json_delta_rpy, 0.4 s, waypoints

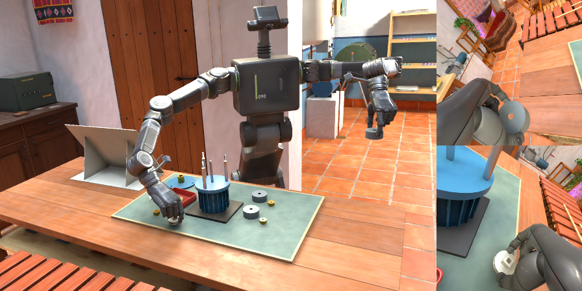R 508 -497 881, -7 8 -99, 77 63 0, 22, tips 15 21 125, 16 71 125, 6 44 65, -9 41 58, -21 40 52. L 534 221 1114, -2 -10 -99, -99 15 0, 35, tips 15 -13 124, 15 -80 125, 6 -45 62, -10 -43 56, -22 -42 51. Base. Camera 1614 -493 1519, -93 14 -33, 18 98 -7

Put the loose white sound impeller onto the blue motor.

{"right": {"position": {"x": -5.7, "y": 4.1, "z": 10.1}, "rotation": {"roll": 0.1, "pitch": -0.5, "yaw": -3.4}, "grip": 0.07, "thumb": {"thumb_x": 1.2, "thumb_y": 15.2, "thumb_z": -3.0}, "index": {"index_x": 1.0, "index_y": -12.8, "index_z": -2.8}, "middle": {"middle_x": 0.0, "middle_y": 0.5, "middle_z": -2.0}, "ring": {"ring_x": -0.4, "ring_y": 0.3, "ring_z": -1.3}, "little": {"little_x": 0.0, "little_y": 1.0, "little_z": -1.1}}, "left": {"position": {"x": -0.1, "y": 0.1, "z": 0.2}, "rotation": {"roll": -0.1, "pitch": 0.0, "yaw": 0.0}, "grip": 0.21, "thumb": {"thumb_x": 0.9, "thumb_y": -12.9, "thumb_z": -1.1}, "index": {"index_x": 0.9, "index_y": 11.8, "index_z": -1.4}, "middle": {"middle_x": 0.0, "middle_y": 0.4, "middle_z": 0.2}, "ring": {"ring_x": -0.1, "ring_y": -0.2, "ring_z": -0.1}, "little": {"little_x": 0.5, "little_y": 0.4, "little_z": 0.3}}, "base": {"forward": -0.1, "left": 0.0, "turn_left": 0.0}}
